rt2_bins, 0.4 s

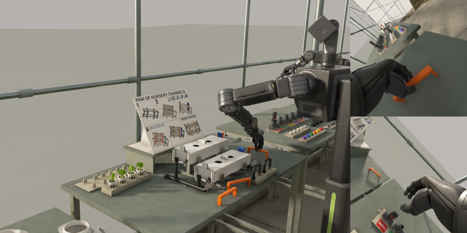R 523 -381 1222, 13 5 -99, 93 34 14, 20, tips 12 23 105, 20 56 105, 5 56 105, -8 34 55, -18 33 49. L 393 23 878, 0 -1 -100, -17 99 -1, 11, tips 13 -27 104, 20 -51 105, 5 -51 105, -8 -34 49, -18 -34 44. Base. Camera -839 1624 1545, 75 -61 -24, -63 -78 2

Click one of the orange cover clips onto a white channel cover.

0 128 128 128 128 128 128 194 128 128 128 128 128 128 128 128 128 128 128 128 128 128 128 143 177 201 127 127 128 255 128 128 128 128 128 128 128 128 128 128 127 127 128 127 127 128 128 128
